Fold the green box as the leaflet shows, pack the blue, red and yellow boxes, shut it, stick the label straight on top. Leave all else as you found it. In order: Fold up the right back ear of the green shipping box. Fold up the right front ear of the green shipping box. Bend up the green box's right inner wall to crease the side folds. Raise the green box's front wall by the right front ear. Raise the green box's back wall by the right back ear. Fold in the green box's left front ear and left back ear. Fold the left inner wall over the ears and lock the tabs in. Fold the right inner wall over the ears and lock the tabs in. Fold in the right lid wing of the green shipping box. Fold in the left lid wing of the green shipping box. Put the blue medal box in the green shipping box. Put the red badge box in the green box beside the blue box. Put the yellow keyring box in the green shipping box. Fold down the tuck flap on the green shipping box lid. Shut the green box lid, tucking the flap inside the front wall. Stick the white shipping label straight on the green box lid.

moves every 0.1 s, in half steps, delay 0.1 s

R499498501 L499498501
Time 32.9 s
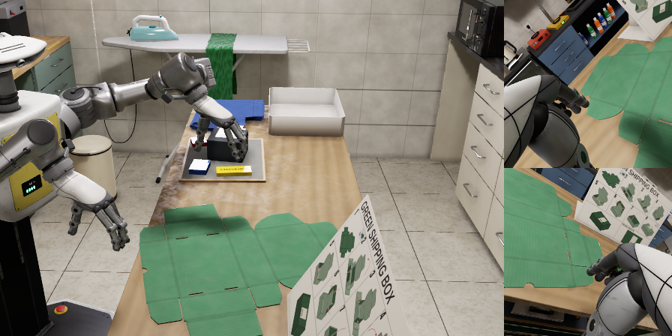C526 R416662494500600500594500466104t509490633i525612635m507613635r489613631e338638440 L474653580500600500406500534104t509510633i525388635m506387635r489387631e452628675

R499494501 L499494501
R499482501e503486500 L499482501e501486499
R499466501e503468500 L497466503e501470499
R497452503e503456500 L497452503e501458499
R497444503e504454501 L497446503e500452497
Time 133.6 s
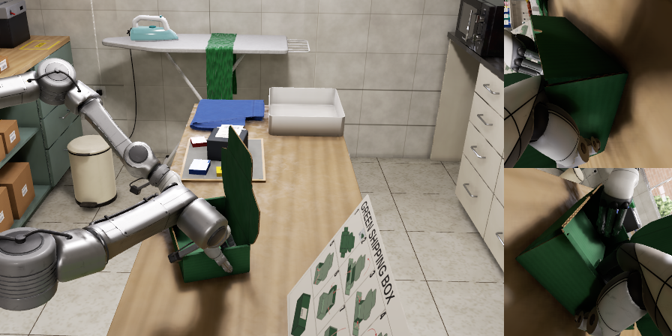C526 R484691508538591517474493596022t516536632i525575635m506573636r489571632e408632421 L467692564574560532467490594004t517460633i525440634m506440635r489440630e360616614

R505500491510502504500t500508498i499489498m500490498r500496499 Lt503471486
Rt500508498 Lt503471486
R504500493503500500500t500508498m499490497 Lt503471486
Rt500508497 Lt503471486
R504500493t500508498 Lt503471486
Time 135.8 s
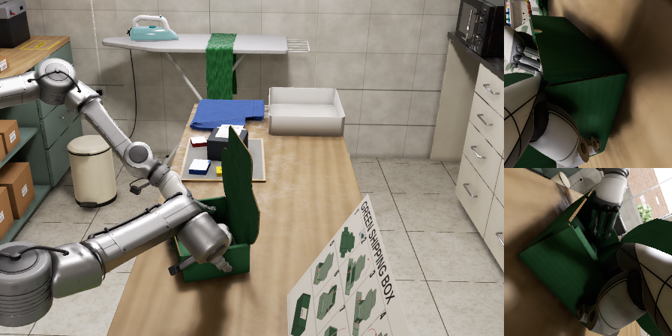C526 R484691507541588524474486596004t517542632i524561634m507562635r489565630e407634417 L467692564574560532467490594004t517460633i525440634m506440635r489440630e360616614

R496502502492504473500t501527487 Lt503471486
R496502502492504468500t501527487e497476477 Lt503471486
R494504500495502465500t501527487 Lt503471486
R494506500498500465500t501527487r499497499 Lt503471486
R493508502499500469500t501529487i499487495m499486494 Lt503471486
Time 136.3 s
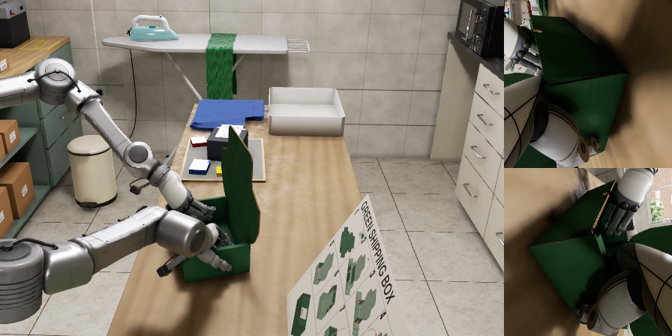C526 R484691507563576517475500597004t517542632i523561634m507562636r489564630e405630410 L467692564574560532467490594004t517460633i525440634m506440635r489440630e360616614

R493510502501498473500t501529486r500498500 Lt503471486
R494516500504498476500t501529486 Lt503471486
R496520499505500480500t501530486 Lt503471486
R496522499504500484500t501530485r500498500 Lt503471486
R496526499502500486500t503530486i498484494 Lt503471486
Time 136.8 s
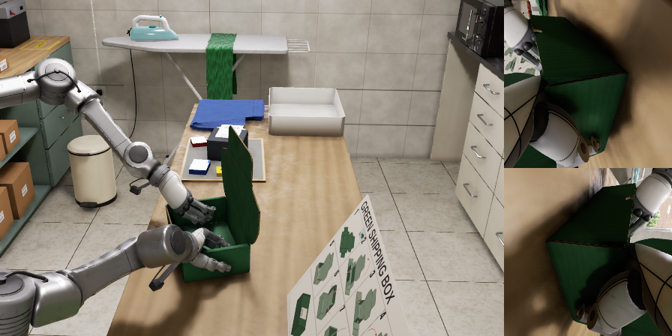C526 R484691508576562518475503597004t517541633i524560634m506561636r489562630e402641406 L467691564574560532467490594004t517460633i525440634m506440635r489440630e360616614

R497528500502500486500t503530486 Lt503471486
Rt503530486r500497499 Lt503471486
Rt503531485i497485493 Lt503471486
Rt503531485 Lt503471486
R498524496t502524490i498489495m500491496 L497518500t502478491i498511496m500508496
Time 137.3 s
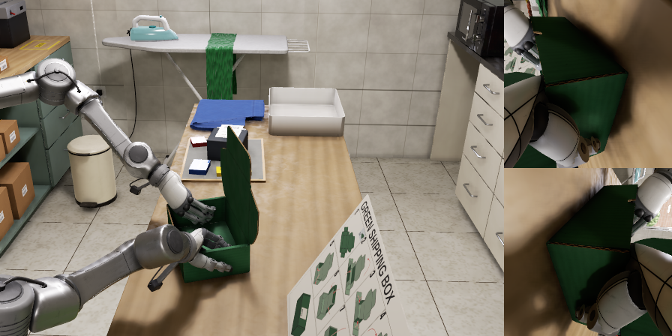C526 R483692508577562517476503597004t517540633i524560634m506560636r489561630e402642406 L467692564574560532467490594004t517460633i525440634m506440635r489440630e360616614

R499512499t501508498i500496499m500497499r500499500 L496508499498502490500t501492498i499504499m500503499r500501500
R497498500504498487500t500499500i501500500m500501500r500501500 L493498496491502489500t500501500i500499500m500499500r500499500
R499494499504498490500i501501500 L493494496493502490500
R501490499m500501500r500502500 L494490497497502494500t500500499m500499500r500498500
R501480499501500499500t500500499i500501500m500501500r500502500e506478506 L496478499497500500500i500499500m500499500
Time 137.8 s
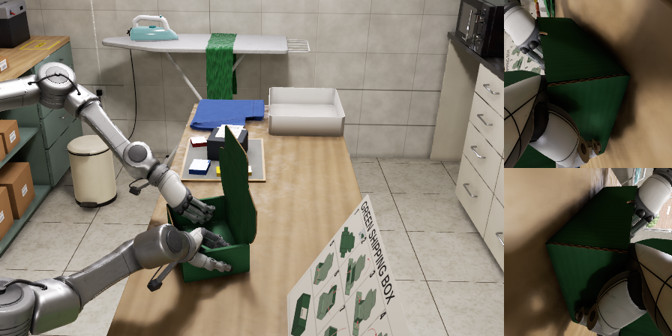C526 R483691508578561518475504597008t516537633i525561634m506562636r489562630e401643404 L467691563575560528468496595008t516463633i525439634m507439636r489439630e357619617

R499464499499500507500t500498500i500503500m500503500r500504500e513440507 L497464497496500507500t500501499i500497500m500497500r500497500
R490430496495500517500t499494500i500508500m500508499r500507500e519394512 L490440496495500514500t500502499i500496500m500496500r500496500
R480410492494502527500t498489500i500511500m500511499r500511501 L481422493493500521500
R480412489498510531500t498488501i500513501m500512500r500512501 L479408493492500523500i500499500m500498500
R484440485502516532500t498489501i500513501m500512500r500512501 L480416495492498523500t500501501i500500501m500497500r500497500
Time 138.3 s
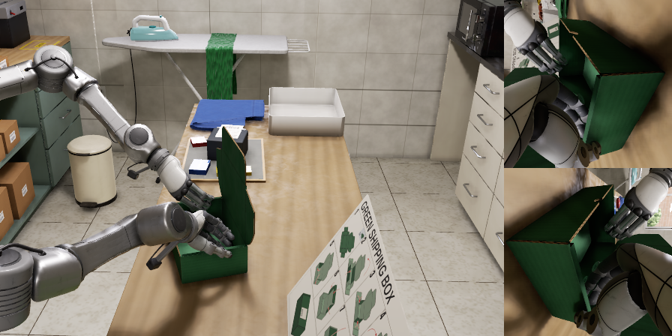C526 R481676507569571516476502597025t515529633i525570634m506571635r489571631e404619405 L464677562567570525468496595014t516465632i525435634m507435636r489435630e357598614

R491464483506522531500t498490501i500512501m500511500r500511500 L489446497495498514500t500501502i500498501m500497500r500497501
R495476485509524528500t499494500i500507500 Lt500501502r500497501
R498486484512526525500i500503500 L499500501500500503500t500501501i500497500
R498488484512526525500
R498490482510526524500
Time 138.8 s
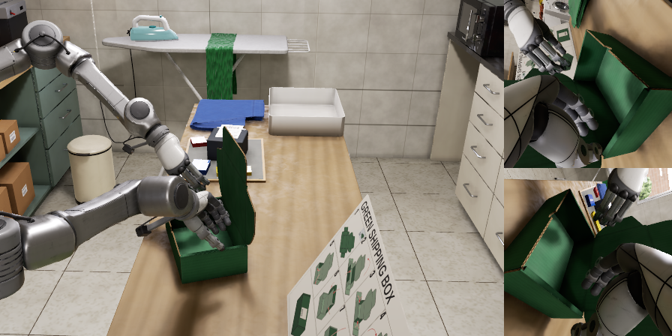C526 R479669502550586510497490599049t513518634i525584635m506584635r489584631e403614403 L462669562560576523468496595018t516467634i525432635m507432636r489431631e356589611

R498490482512526522500 Li500500501
R498494482512526522500 Li500500501
R500496483513526524500e500498500
R500496483513526524500
R500496483512526522500
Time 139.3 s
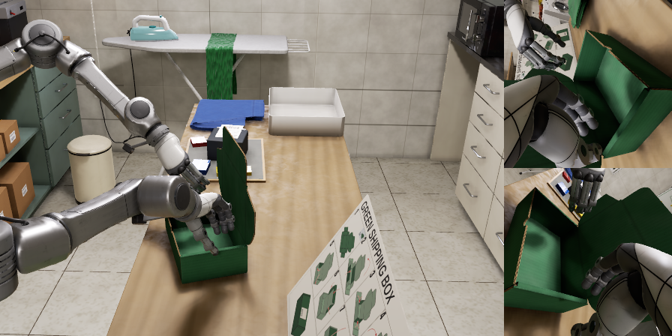C526 R479668498533594511524481595049t513518634i525584635m506584635r489584631e402613400 L462669562560576523468496595019t516467634i525432636m507432636r489431631e356589611

R498496482512526522500
R498496482512526522500
R498496482510526524500
R500496483510526524500
R500496483512526522500
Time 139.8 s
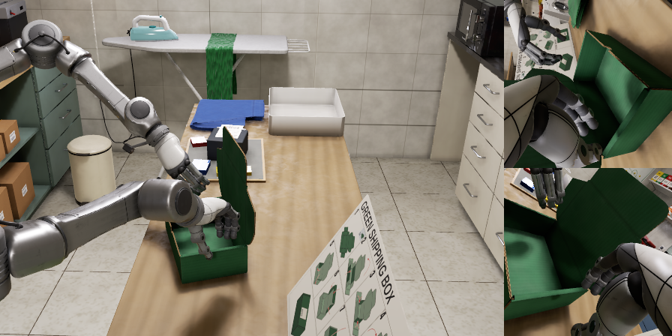C526 R478667493515598515551479584049t513518634i525584635m506584635r489584631e400613398 L462668562560576523468496595019t516467634i525432636m507432636r489431631e356589611

R498498482512528522500
R498498479512528522500
R500498480512526522500
R498498482513526524500
R498496482513526524500e499494499
